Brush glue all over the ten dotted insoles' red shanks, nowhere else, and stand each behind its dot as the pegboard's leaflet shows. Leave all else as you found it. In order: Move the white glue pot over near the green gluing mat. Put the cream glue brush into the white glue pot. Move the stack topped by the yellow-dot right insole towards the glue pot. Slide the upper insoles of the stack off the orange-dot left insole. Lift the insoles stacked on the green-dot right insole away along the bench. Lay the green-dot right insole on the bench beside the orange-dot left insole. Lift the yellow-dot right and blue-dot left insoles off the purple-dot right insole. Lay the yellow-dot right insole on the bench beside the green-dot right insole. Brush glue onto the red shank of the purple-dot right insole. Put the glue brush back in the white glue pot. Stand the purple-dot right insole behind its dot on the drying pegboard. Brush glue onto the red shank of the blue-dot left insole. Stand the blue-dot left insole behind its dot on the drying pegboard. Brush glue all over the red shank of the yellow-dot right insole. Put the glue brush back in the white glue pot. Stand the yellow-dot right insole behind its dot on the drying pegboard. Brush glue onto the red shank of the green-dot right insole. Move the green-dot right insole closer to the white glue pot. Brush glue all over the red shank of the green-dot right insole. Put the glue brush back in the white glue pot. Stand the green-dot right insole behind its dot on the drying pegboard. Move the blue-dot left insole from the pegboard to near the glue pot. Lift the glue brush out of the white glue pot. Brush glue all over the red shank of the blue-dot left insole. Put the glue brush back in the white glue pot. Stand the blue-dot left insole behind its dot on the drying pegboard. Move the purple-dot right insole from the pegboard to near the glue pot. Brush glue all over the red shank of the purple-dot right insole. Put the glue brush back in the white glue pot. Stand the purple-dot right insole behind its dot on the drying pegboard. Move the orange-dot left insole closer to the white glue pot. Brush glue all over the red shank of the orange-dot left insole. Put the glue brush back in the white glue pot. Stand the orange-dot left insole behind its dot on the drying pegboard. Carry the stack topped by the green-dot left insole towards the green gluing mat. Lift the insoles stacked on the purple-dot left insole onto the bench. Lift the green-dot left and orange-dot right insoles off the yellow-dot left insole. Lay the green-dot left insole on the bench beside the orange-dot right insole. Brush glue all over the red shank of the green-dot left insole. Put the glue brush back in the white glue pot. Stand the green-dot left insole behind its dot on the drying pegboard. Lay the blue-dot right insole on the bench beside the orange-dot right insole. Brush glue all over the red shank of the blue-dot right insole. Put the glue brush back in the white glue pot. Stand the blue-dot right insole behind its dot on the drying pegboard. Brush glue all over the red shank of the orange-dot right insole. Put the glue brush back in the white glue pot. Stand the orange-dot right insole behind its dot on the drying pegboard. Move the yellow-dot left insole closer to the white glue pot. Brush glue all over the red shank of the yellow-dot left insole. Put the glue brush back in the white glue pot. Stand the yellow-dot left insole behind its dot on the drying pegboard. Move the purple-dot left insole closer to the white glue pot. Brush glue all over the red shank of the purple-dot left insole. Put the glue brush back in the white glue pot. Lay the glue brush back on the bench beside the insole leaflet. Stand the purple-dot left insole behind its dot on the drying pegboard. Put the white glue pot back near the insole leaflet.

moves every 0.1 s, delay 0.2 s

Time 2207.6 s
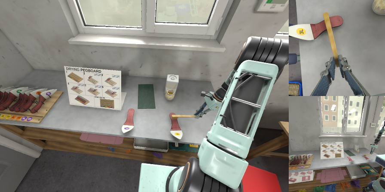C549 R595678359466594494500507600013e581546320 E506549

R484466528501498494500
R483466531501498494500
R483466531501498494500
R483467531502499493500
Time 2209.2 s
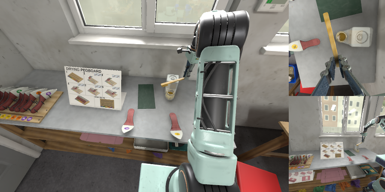C549 R572628401498600500492500600013e548533320 E506549

R499499502500500495500
R498499504501500490500
R496499506501500485500
R496499507501500482500
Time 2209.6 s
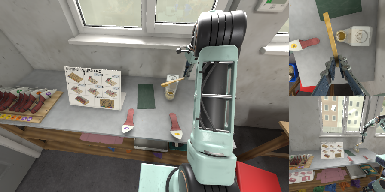C549 R571628402503600500492500600013e547533321 E506549

R495499507501500481500
R495499507501500482500
R496499508501500482500
R496499508502500481500
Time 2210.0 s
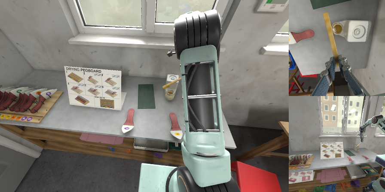C549 R570628404529596502492500600013e535534320 E506549

R495499508502500481500
R495498507501500481500
R495499507501500482500
R495500507501500482500
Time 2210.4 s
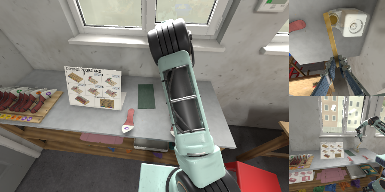C549 R568628408554584504492500600013e521539322 E506549

R495502507501501483500
R495507506501500486500
R495516503501500492500
R496523501
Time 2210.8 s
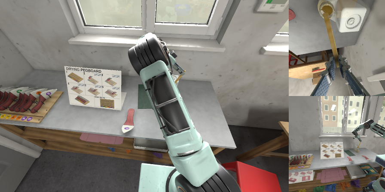C549 R566628411574567505493500600013e509549324 E506549

R499525500500500502500
R501524500500499505500
R503522500500499506500
R504521500499500507500
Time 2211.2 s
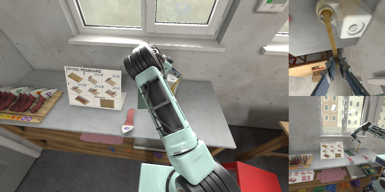C549 R565638411576565506493500600013e504557326 E506549

R504519501499500508500
R506516501500500508500
R508512500500500508500
R509510500500500508500
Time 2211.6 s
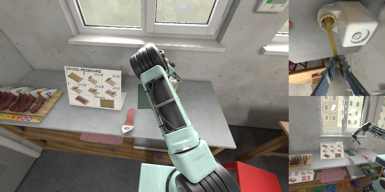C549 R566647411568573505492500600013e508557329 E506549

R509509500499500509500
R510509501499500508500
R508507501500499507500
R507505501500499506500
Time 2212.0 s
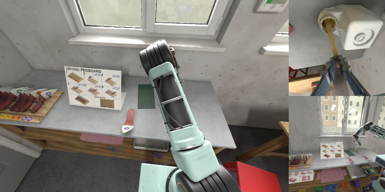C549 R570651411559581504493500600013e515555331 E506549

R503503500500500504500
R501501500500501501527
R500500500
hold
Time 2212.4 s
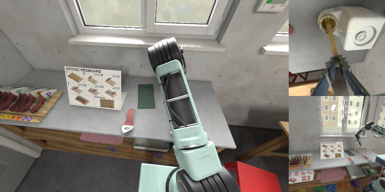C549 R573653412553585504492500600013e521554332 E506549

hold
hold
hold
hold
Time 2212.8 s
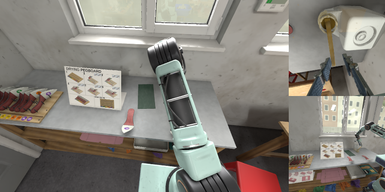C549 R573653412553585504493500600040e521554332 E506549

hold
hold
hold
R499499500
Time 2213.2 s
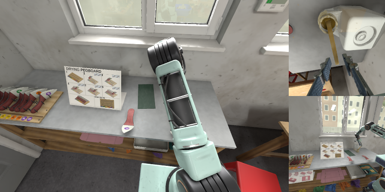C549 R573653412553584504493500600040e521554332 E506549

R495493500
R492487499500500502506
R495484499499500509500
R501485499499500518500
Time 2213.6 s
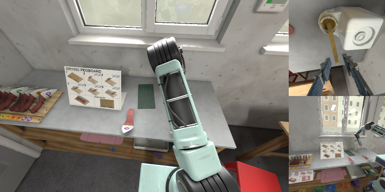C549 R571651412553585504493500600040e521553331 E506549

R509490500498500525500
R515497500498499529500
R517500502498499531500
R516499502499500530500
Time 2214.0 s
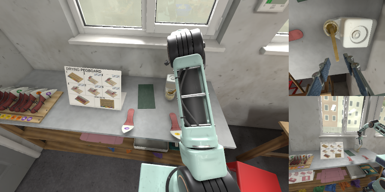C549 R573646412527596502492500600046e534546330 E506549

R512499501499500524500
R508500500500500516500
R503501500500500508500
hold
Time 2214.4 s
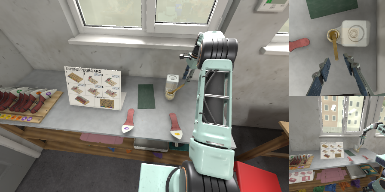C549 R578646412489599499492500600046e558551332 E506549

R500500500
hold
hold
hold
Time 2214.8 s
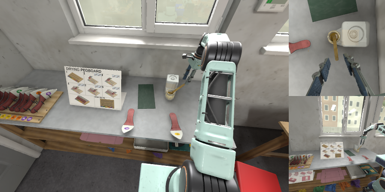C549 R579646412485599499492500600046e563553332 E506549

hold
hold
hold
R500503501498503500490
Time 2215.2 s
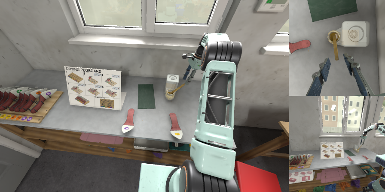C549 R579646412485599499492500600046e563553332 E506549

R499506501497505500500
R498512500497504500500
R497516500499503500500
R497518500
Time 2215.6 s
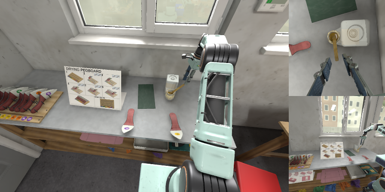C549 R578648412485599497497503600036e562556333 E506549

R497517499
R498515499
R498511500
R499507500
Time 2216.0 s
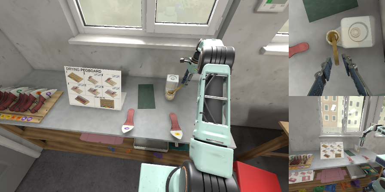C549 R577655412485599497499503600036e562558335 E506549

hold
hold
R500500500500500500474
hold
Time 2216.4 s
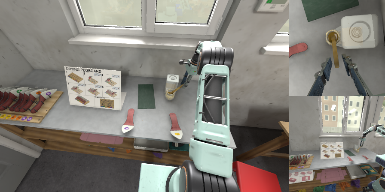C549 R577658412485599497499503600036e562559335 E506549

hold
hold
hold
hold
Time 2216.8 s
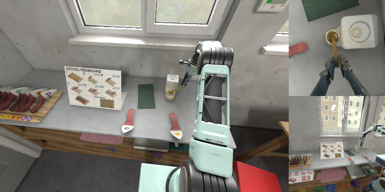C549 R577658412485599497499503600013e562559335 E506549

hold
R500500500500500500496
R500500500500500500504
hold
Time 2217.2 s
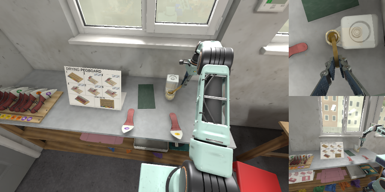C549 R577658412485599497499503600013e562559335 E506549

hold
hold
hold
hold
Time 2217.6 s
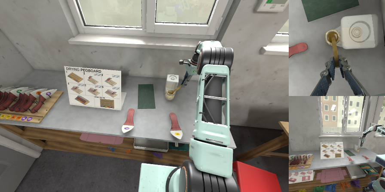C549 R577658412485599497499503600013e562559335 E506549

hold
hold
R496495500500499496500
R493490500501499492500
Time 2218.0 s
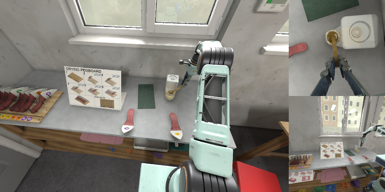C549 R577658412485599497499503600013e562559335 E506549

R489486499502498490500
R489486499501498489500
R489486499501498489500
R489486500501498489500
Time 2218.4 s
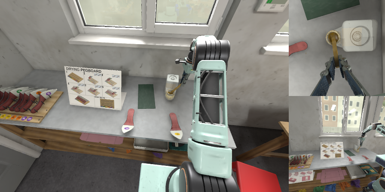C549 R574653412496600499496501600013e555553334 E506549

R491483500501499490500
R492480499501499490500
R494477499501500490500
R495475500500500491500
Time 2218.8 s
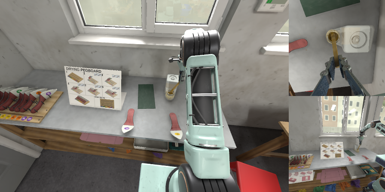C549 R569647411513599501494500600014e544546331 E506549

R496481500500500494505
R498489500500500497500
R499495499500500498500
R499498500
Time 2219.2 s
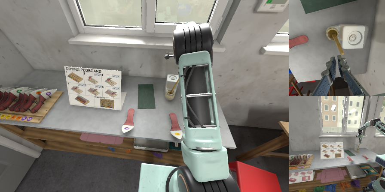C549 R567637411524597502494499600009e537542327 E506549

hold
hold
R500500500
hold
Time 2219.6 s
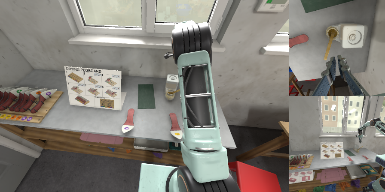C549 R567636411525597502494499600009e536541327 E506549

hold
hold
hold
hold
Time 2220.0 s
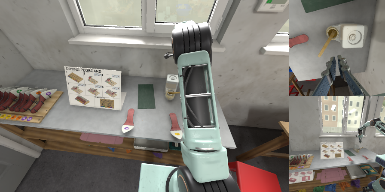C549 R567636411525597502494499600009e536541327 E506549

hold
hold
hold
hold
